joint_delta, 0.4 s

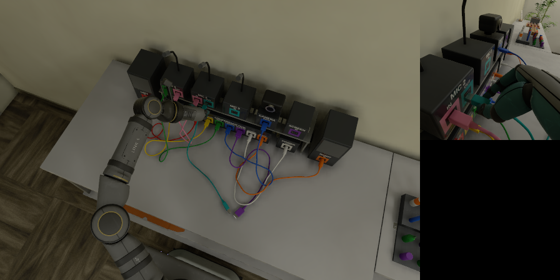R joints 113 -71 93 64 29 67 113, 617 156 149, 61 0 -79, 0 -100 -1, 3, tips 13 28 104, 14 49 105, 5 38 53. Torso joints 494. Base. Camera 162 -66 1000, 39 17 -91, 38 -93 -1

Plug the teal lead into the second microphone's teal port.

R483503497525499490496497t503520492i503478490m500500500 B500500500
